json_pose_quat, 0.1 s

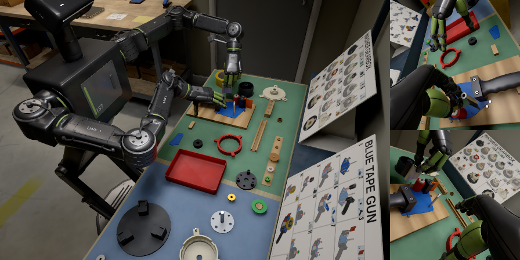R 405 216 129, 22 14 -97, 79 55 26, 96, tips 15 -12 123, 21 106 124, 4 106 125, -13 107 122, -28 104 102. L 423 399 129, -6 -1 -100, -30 96 1, 0, tips 16 -41 124, 24 -53 125, 6 -54 125, -10 -42 56, -22 -42 51. Base. Camera 713 -524 799, -33 63 -70, 92 40 -7
{"right": {"position": [0.405, 0.216, 0.129], "rotation": [0.064, 0.458, 0.879, 0.113], "gripper": 0.096, "thumb": [0.015, -0.012, 0.123], "index": [0.021, 0.106, 0.124], "middle": [0.004, 0.106, 0.125], "ring": [-0.013, 0.107, 0.122], "little": [-0.028, 0.104, 0.102]}, "left": {"position": [0.423, 0.399, 0.129], "rotation": [0.033, 0.150, -0.988, 0.001], "gripper": 0.000, "thumb": [0.016, -0.041, 0.124], "index": [0.024, -0.053, 0.125], "middle": [0.006, -0.054, 0.125], "ring": [-0.010, -0.042, 0.056], "little": [-0.022, -0.042, 0.051]}, "base": [0.000, 0.000, 0.000]}

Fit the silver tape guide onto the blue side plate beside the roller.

{"right": {"position": [0.405, 0.215, 0.129]}, "left": {"position": [0.423, 0.399, 0.126], "thumb": [0.016, -0.055, 0.119], "index": [0.022, -0.046, 0.123], "middle": [0.005, -0.047, 0.121], "little": [-0.022, -0.041, 0.051]}}
